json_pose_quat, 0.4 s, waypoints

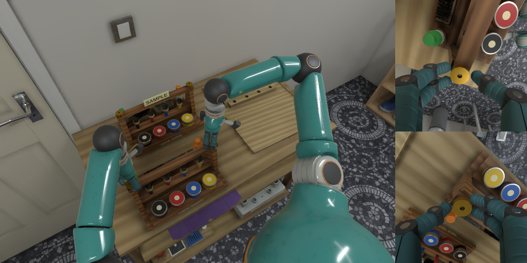R 422 -259 182, 0 0 -100, -21 98 0, 26, tips 0 -22 145, 12 20 146, -12 22 147. L 571 15 181, -1 0 -100, -98 21 1, 28, tips 0 23 145, 12 -23 147, -12 -22 147. Base. Camera 198 233 924, 31 -53 -79, -87 -49 -1
{"right": {"position": [0.422, -0.259, 0.182], "rotation": [0.002, -0.106, 0.994, -0.002], "gripper": 0.026, "thumb": [0.000, -0.022, 0.145], "index": [0.012, 0.020, 0.146], "middle": [-0.012, 0.022, 0.147]}, "left": {"position": [0.571, 0.015, 0.181], "rotation": [0.003, 0.630, -0.776, -0.001], "gripper": 0.028, "thumb": [0.000, 0.023, 0.145], "index": [0.012, -0.023, 0.147], "middle": [-0.012, -0.022, 0.147]}, "base": [0.000, 0.000, 0.000]}

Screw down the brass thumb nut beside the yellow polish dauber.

{"right": {"position": [0.423, -0.258, 0.182], "rotation": [0.000, -0.552, 0.834, -0.004], "gripper": 0.028, "thumb": [0.000, -0.023, 0.145], "index": [0.012, 0.021, 0.146], "middle": [-0.012, 0.023, 0.147]}, "left": {"position": [0.571, 0.014, 0.181], "rotation": [0.003, 0.920, -0.391, -0.004], "gripper": 0.030, "thumb": [0.000, 0.024, 0.145]}}
